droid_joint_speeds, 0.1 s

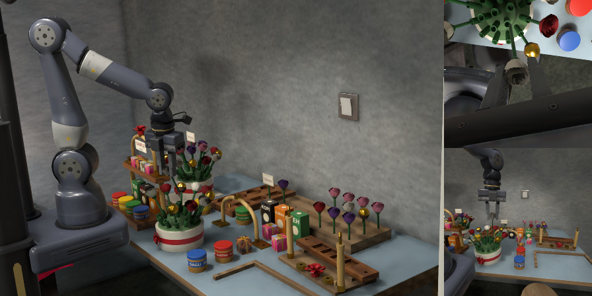R joints 37 2 117 6 62 119, 277 -140 1084, 5 8 -100, 35 -93 -6, 27. Torso joints 575. Base. Camera -514 -1550 1557, 56 79 -25, 81 -59 -7

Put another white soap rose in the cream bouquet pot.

[0.28, 0.23, 0.49, 0.24, -0.60, -0.08, 0.79, 0.001, 0.000, 0.000, 0.00]
